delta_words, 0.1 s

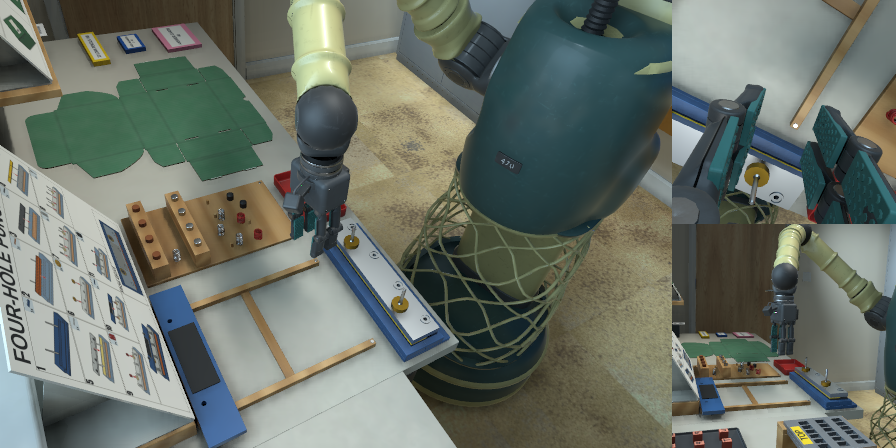R 29 621 596, 0 100 0, -67 0 74, 40. Base. Camera 756, 8 70 71, 99 -11 0

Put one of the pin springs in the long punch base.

R left 48 down 11 away 23 ccw 4 B500500500
